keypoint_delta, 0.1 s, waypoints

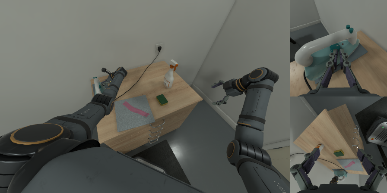R 424 475 381, -27 91 32, -21 27 -94, 106. L -357 578 589, -82 57 7, 9 1 100, 6. Camera 693, 0 79 62, 100 0 0

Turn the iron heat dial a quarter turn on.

R500500501 L486510502500500494501500505
